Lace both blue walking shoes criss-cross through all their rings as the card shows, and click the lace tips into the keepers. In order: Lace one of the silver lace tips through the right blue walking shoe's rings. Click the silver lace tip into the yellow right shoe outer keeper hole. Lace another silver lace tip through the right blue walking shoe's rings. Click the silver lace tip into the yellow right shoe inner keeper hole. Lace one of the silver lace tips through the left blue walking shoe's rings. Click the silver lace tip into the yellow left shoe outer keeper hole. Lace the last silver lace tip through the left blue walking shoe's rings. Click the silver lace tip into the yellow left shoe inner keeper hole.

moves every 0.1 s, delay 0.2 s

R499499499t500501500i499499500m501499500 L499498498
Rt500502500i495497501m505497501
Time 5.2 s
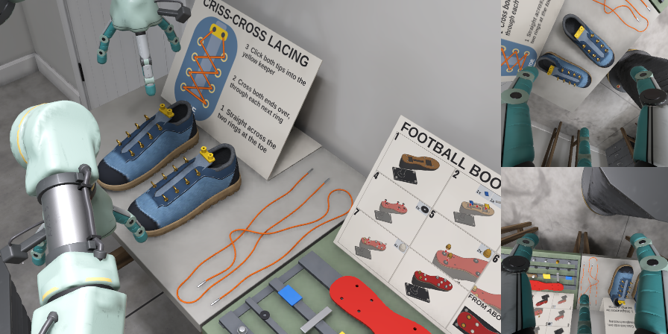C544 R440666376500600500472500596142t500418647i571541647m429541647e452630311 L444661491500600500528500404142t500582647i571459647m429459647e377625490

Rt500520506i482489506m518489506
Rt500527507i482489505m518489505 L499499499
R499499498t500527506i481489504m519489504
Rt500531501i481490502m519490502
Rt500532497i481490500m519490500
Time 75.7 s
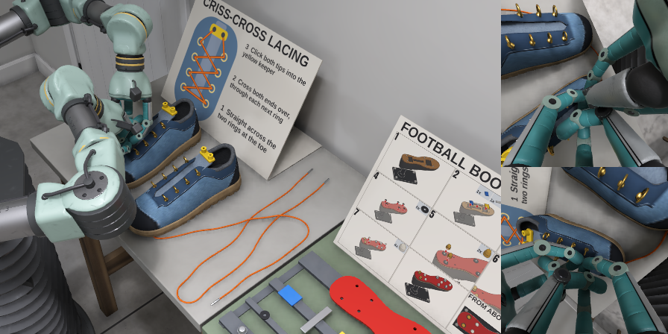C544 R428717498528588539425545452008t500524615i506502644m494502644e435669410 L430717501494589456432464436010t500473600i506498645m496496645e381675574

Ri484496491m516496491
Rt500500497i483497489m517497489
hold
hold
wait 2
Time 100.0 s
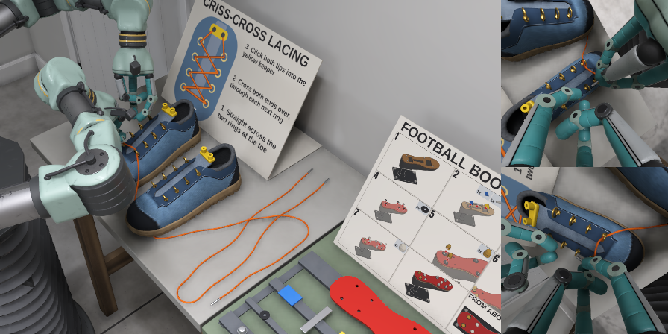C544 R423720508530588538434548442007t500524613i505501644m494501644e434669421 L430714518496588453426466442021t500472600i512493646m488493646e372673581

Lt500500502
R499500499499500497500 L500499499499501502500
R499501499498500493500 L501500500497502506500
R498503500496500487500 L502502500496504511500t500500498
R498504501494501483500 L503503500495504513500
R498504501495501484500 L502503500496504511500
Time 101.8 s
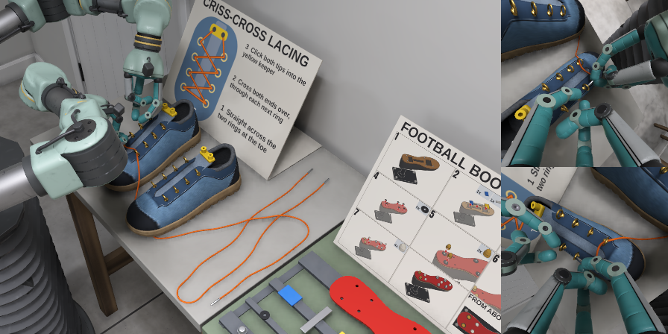C544 R423722509548582531444556439007t500524613i505501644m494501644e430662431 L431715519480583448430451448021t500472601i512493646m488493646e378674577

R502499502508498493500 Lt500500501
R502500501508498492500e502501496
R502499501507499493500 Lt500500502
hold
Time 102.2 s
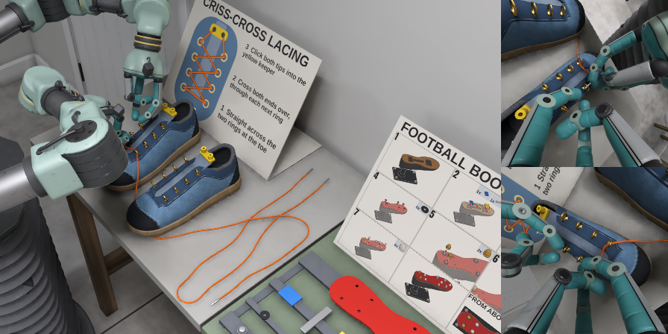C544 R424722510551579535446561441007t500524613i505501644m494501644e430663430 L431715519480583448430451448021t500472600i512493646m488493646e378673577

hold
R499499499501499499500 Lt500500498
hold
hold
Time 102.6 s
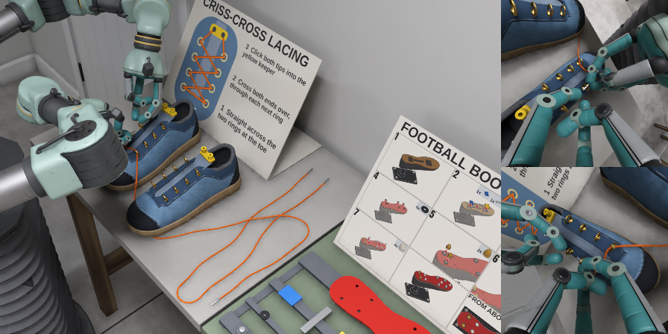C544 R425722510556572540451568445007t500524613i505501644m494501644e430662430 L431715519480583448430451448021t500472603i512493646m488493646e378673577

hold
L497501497
L495504495t500500501
L493508492
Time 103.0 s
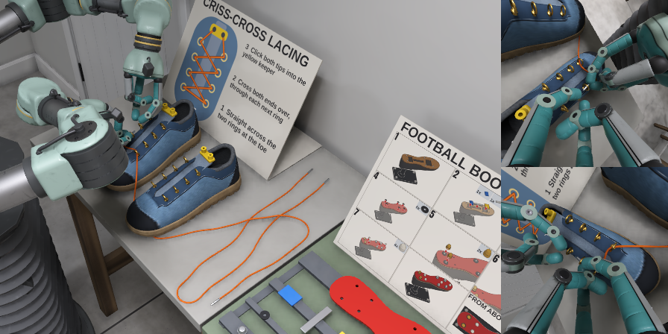C544 R425722510556572541452569445007t500524613i505501644m494501644e430662430 L431715519480583448430451448021t500472600i512493646m488493646e378673577

L493510491501500500500t500500502
L494510491
L496509493
L497507494t500500498
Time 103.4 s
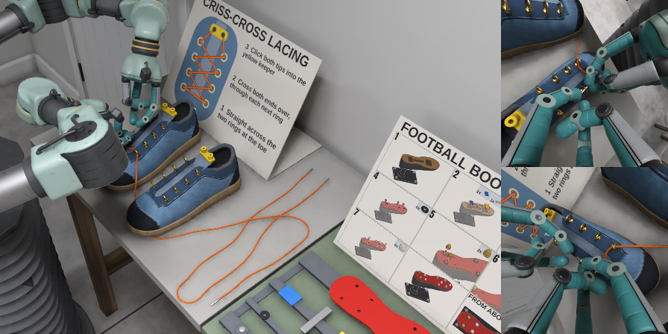C544 R425722510556572541452569445007t500524613i505501644m494501644e430662430 L429717517480583448430451448021t500472601i512493646m488493646e377675577

L498505496
L499503497
hold
hold
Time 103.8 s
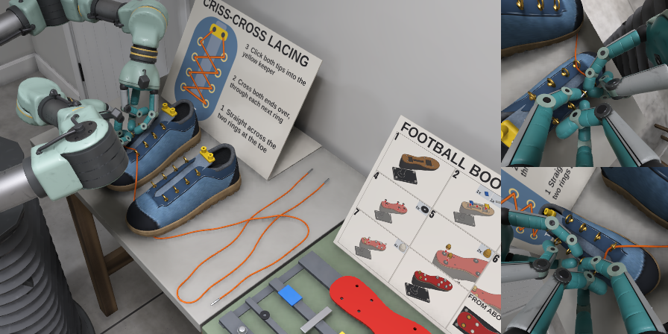C544 R425722510556572541452569445007t500524613i505501644m494501644e430662430 L428721515480584449430451448021t500472601i512493646m488493646e378677578

Lt500500501
hold
Lt500500502
hold
L499498498
Lt500502498
